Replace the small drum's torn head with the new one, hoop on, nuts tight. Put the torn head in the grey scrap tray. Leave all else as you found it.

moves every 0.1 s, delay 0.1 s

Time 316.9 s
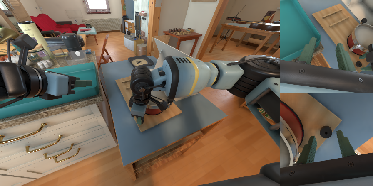C544 R498600311500600500476500403044e576538307 L447552321526557578595500469043e365520241 E492544

R500515501
R500508500
hold
hold
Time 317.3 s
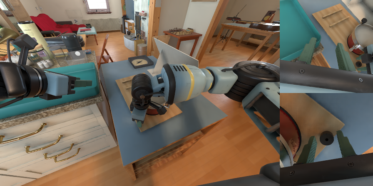C544 R498606311500600500476500403044e575541307 L447552321526557578595500469043e365520241 E492544

R500500500500500500460
R500500500500500500460
R500500500500500500460
R500500500500500500470
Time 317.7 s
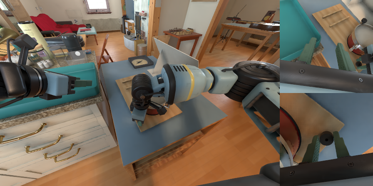C544 R498606311500600500476500403027e576541307 L447552321526557578595500469043e365520241 E492544

hold
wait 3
R500489501
R498478502500501500500
R490472507500504500500
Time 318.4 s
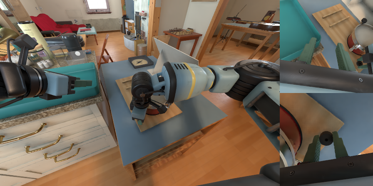C544 R498603311500600500476500403027e576540307 L447552321526557578595500469043e365520241 E492544

R482471513500507499500e481481501
R480469521500510499500
R482467529500512500500
R490469532500513501500
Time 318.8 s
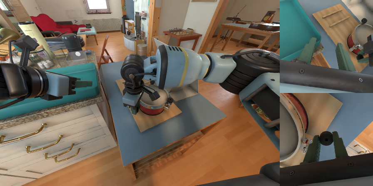C544 R491591319501600500464500407027e569534307 L447552322526557578595500469043e365521241 E492544

R499472531501511500500
R503480524501508500500
R503488514500505500500
R503494507
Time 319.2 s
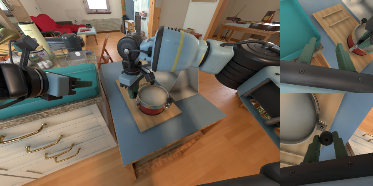C544 R490580330500600500451500413027e564529307 L447552322526557578595500469043e365521241 E492544

R502498504501501500500
R501499502
R500500500500500500500
hold
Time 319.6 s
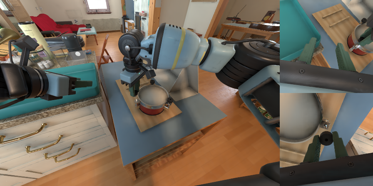C544 R491579332500600500449500414027e564528306 L447552322526557578595500469043e365521241 E492544

hold
R503505499
R506509498
R505510498500500501500
R502508499
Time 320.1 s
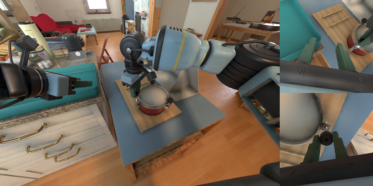C544 R492581331500600500449500414027e565529307 L447552322526557578595500469043e365521241 E492544

hold
hold
hold
R500501500
R501503499
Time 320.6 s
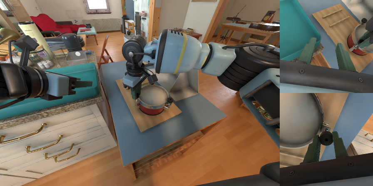C544 R493583331500600500449500414027e567530307 L447552322526557578595500469043e365521241 E492544

R501504499
R500504500
R500505500
R500507500
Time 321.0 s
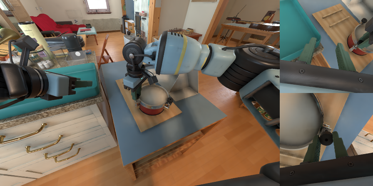C544 R493584331500600500449500414027e567531307 L447552322526557578595500469043e365521241 E492544

R500500500
hold
hold
hold
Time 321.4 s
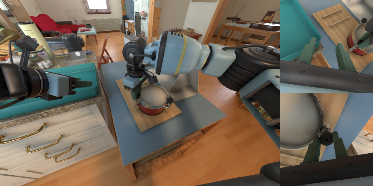C544 R493584331500600500449500414027e567531307 L447552322526557578595500469043e365521241 E492544

hold
hold
hold
R500501500
hold
R500502500
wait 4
R500503500
hold
R499502500
R499502501
R500502501
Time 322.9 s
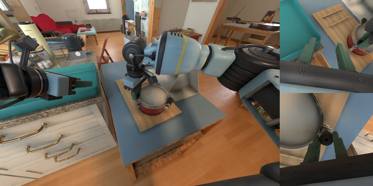C544 R493584331500600500449500414027e567531307 L447552322526557578595500469043e365521241 E492544

R501502501
R501501500
hold
R500502500
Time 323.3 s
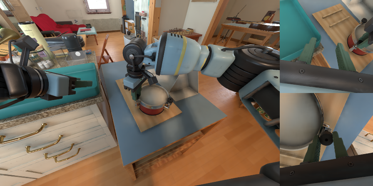C544 R493585331499600500450500414027e567531307 L447552322526557578595500469043e365521241 E492544

R500503500
hold
R500502500
R500502500
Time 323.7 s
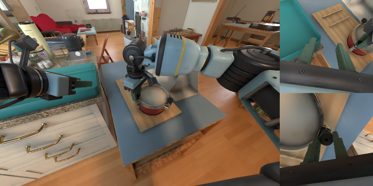C544 R493586331500600500449500414027e567532307 L447552322526557578595500469043e365521241 E492544

R500502500
R500502500
R500503500
R500503500
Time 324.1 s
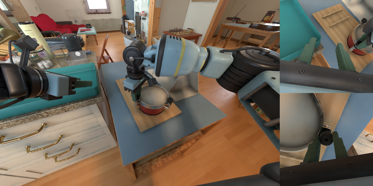C544 R493587331500600500449500414027e567532307 L447552322526557578595500469043e365521241 E492544

R500502500
R501503500
hold
R501504500
R500503500
hold
hold
hold
R500502500
R500500500
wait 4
R500500500500524500500
